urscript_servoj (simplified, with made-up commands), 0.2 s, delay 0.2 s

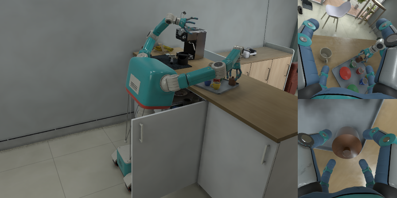R joints 109 47 -70 52 98 -107 45, 615 -255 919, -1 0 -100, 97 -24 -1, 73, tips 0 -43 123, 43 0 123, 0 43 123, -43 0 123. L joints 117 73 -40 106 -98 72 30, 491 163 1240, 84 -48 -24, 10 -31 95, 120, tips 0 67 123, 66 0 123, 0 -66 123, -67 0 123. Torso joints 219. Base. Camera -784 -1697 1618, 39 82 -43, 91 -42 3
right: servoj([1.9094, 0.8236, -1.2237, 0.9121, 1.7054, -1.8685, 0.7807])
right: rq_move(107)
right: set_thumb([0.000, -0.043, 0.123])
right: set_index([0.043, 0.000, 0.123])
right: set_middle([0.000, 0.043, 0.123])
right: set_ring([-0.043, 0.000, 0.123])
left: servoj([2.0404, 1.2728, -0.6974, 1.8553, -1.7191, 1.2580, 0.5226])
left: rq_move(13)
left: set_thumb([0.000, 0.067, 0.123])
left: set_index([0.066, 0.000, 0.123])
left: set_middle([0.000, -0.066, 0.123])
left: set_ring([-0.067, 0.000, 0.123])
set_torso([0.219])
set_base([0.000, 0.000, 0.0000])

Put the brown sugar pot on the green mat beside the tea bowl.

right: servoj([1.8764, 0.8369, -1.2190, 0.9566, 1.7002, -1.8423, 0.8006])
right: rq_move(106)
right: set_middle([0.000, 0.044, 0.123])
right: set_ring([-0.044, 0.000, 0.123])
left: set_index([0.067, 0.000, 0.123])
left: set_middle([0.000, -0.067, 0.123])
left: set_ring([-0.066, 0.000, 0.123])
set_base([0.000, 0.000, 0.0001])
